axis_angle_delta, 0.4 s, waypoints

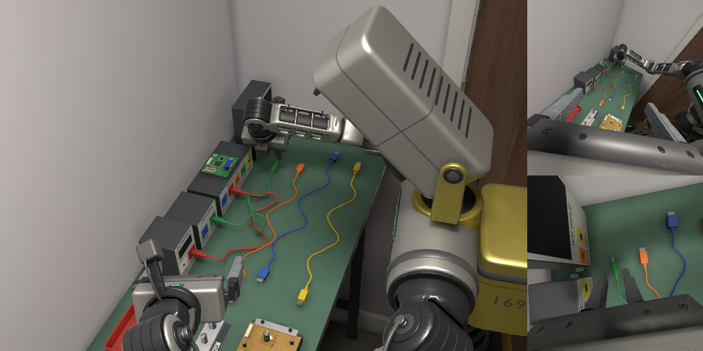R 451 -475 69, -2 -43 -90, -100 4 0, 27. L 379 186 400, 15 -89 -43, -98 -20 8, 110. Base. Camera 102 704 1071, 23 -72 -66, -97 -26 -6

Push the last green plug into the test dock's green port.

right position: -0.1 -0.5 -0.2; rotation: 0.00 -0.02 -1.00 1.5
left position: 0.0 0.0 0.0
base: 0.0 0.0 0.0
